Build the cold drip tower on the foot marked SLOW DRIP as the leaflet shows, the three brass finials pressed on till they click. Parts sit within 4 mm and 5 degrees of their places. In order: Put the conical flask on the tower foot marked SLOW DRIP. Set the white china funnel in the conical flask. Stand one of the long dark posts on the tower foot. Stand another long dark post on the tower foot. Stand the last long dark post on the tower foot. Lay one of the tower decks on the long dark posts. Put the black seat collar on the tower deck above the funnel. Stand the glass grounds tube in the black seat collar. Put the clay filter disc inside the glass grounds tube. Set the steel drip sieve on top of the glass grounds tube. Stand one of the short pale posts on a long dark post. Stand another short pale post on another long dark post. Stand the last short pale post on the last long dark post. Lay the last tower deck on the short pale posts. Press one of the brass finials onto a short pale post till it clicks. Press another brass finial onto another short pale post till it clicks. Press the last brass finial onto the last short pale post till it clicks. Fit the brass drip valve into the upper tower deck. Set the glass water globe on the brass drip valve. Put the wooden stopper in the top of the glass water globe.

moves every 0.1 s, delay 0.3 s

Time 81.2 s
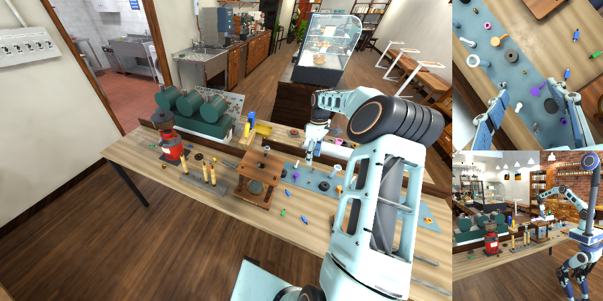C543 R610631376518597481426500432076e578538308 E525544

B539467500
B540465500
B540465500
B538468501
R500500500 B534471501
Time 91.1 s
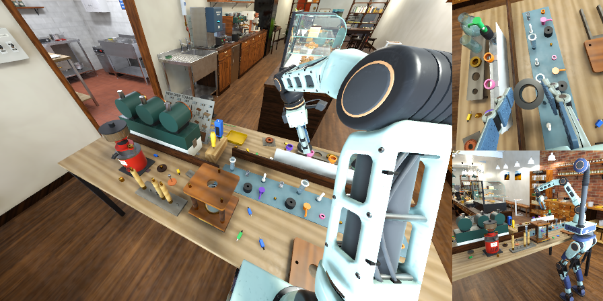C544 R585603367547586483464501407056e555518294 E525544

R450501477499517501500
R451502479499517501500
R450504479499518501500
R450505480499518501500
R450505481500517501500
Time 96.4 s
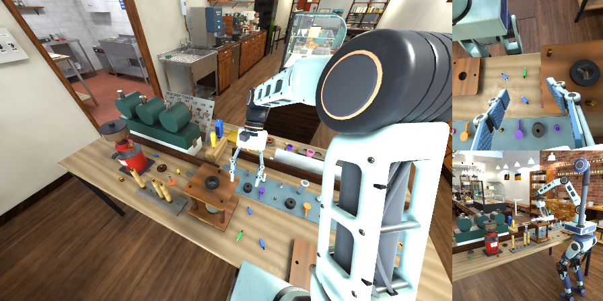C544 R524614332486587452404500527075e545513288 E525544

R551505487499515499500
R551505487499514499500
R550505487500514499500
R548505487500514499500
R546505488500514500500
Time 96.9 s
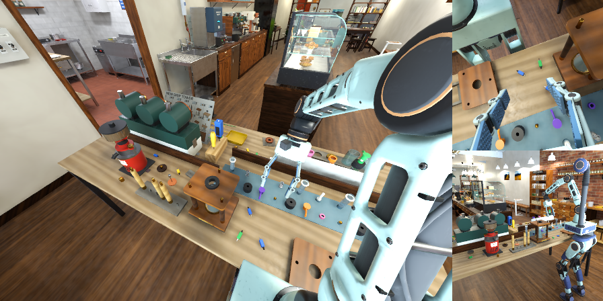C544 R552617325473587458415500553075e555509281 E525544

R538504491500511500500
R528503493500507499500
R515502496500504499500
R506501498
hold
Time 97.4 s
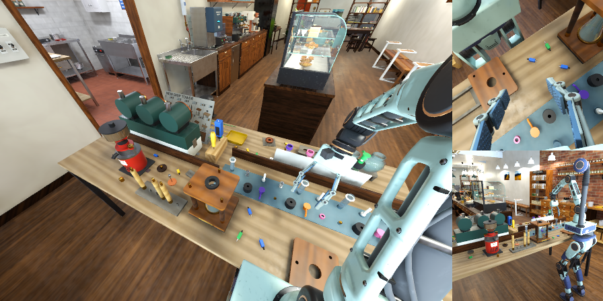C544 R577619318463586466432499573076e564510279 E525544

hold
hold
B499499500
B498497500
B496493500
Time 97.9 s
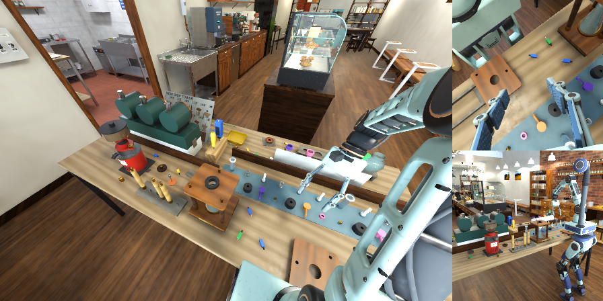C544 R581620317462587468435500576076e566510279 E525544

B494489500
B491486500
B489483500
B488479499
B487476499
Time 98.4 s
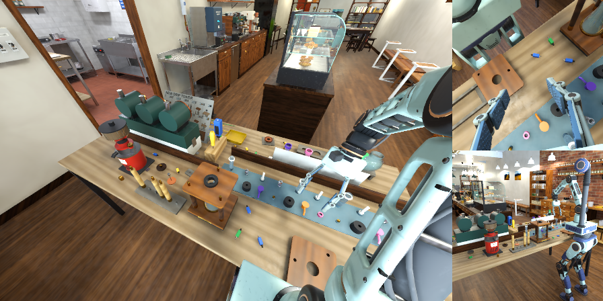C544 R581620317462587467435500576076e566510279 E525544

B485473500
B483470500
B481468499
B480467499
B480465500
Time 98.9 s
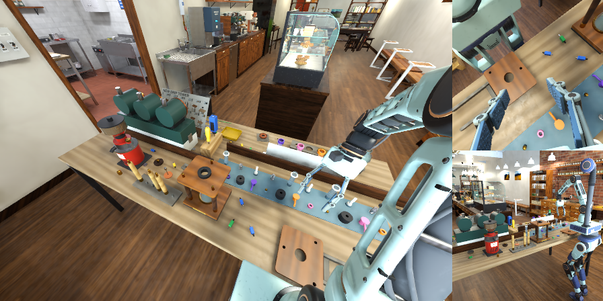C544 R581620317462587467435500576076e566510279 E525544

B479464500
B478463499
B478462499
B478461499
B478462500
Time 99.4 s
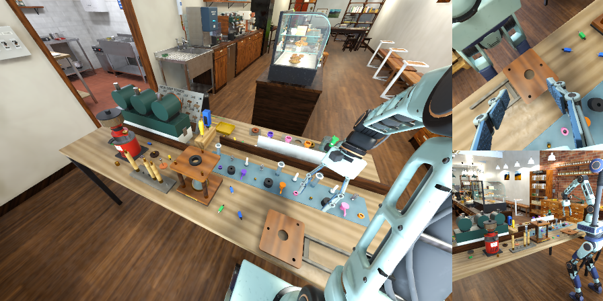C544 R581620317462587468435500576076e566510279 E525544

B478463500
B479463499
B479464499
B480465499
B481468500
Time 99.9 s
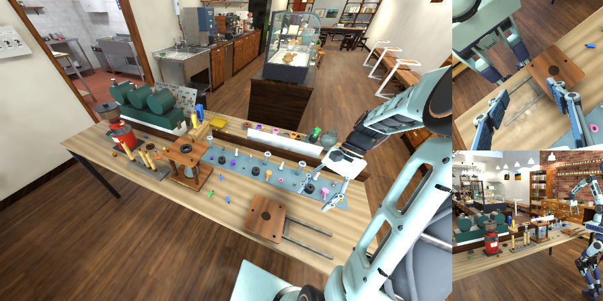C544 R581620317462587468435500576076e566510279 E525544

B482470500
B484473500
B486475499
R500500501 B487477499
B489481500
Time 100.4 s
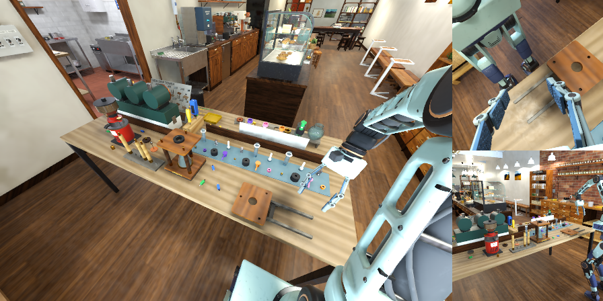C544 R581620317462587468435500576076e565510279 E525544

B491484500
B493488500
B495491500
B497495500
hold
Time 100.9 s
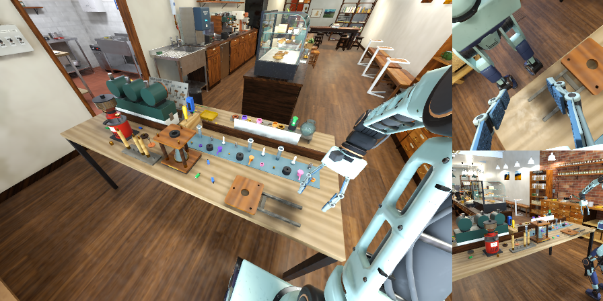C544 R581620317462587468435500576076e566510279 E525544

B500498502
B499495504
B497492507
B496489510
B495487513
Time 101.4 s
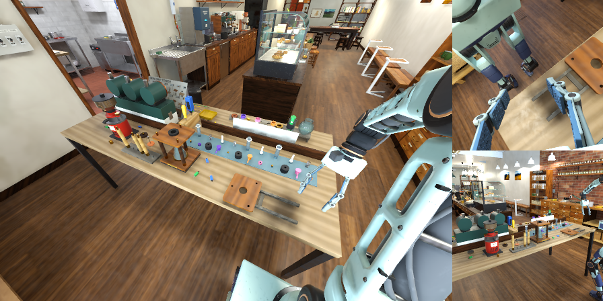C544 R581620317462587468435500576076e566510279 E525544

B495484515
B494481517
B493478520
B492477522
B491475525
